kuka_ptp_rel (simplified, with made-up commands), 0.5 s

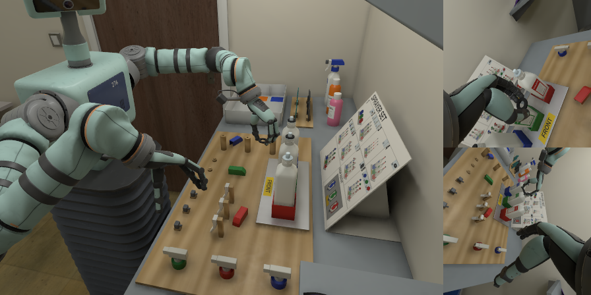R joints 27 70 6 122 112 -100 10, 430 -322 270, 28 -20 -94, 57 82 -1, 81, tips 13 -10 103, 20 89 104, 6 90 105. L joints 86 36 -64 89 87 -86 74, 551 0 227, -2 1 -100, -92 40 2, 21, tips 13 -21 104, 20 -54 105, 5 -55 105. Torso joints 318. Base. Camera 635 -724 647, -24 82 -52, 97 24 -5

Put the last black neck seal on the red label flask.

R: PTP_REL {A1 0.23, A2 0.10, A3 -0.21, A4 0.23, A5 -0.03, A6 -0.01, A7 0.35}
L: PTP_REL {A1 9.66, A2 -18.21, A3 0.61, A4 -34.06, A5 -0.09, A6 1.86, A7 -7.27}
L: GRIP(6.4)
